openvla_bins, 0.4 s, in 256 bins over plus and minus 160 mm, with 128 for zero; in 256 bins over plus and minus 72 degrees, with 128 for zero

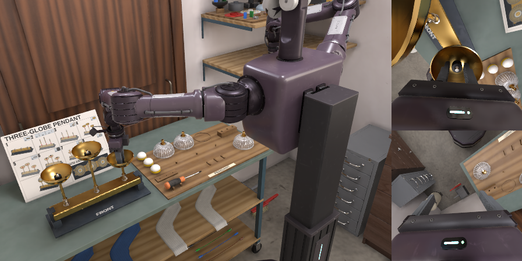R 386 -255 1572, 11 88 46, -99 15 -6, 110. L -312 123 1346, 4 87 50, -2 -49 87, 33. Base. Camera 933, -4 -87 -49

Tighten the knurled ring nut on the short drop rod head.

128 128 128 128 128 128 255 128 128 128 124 55 86 77 128 128 128
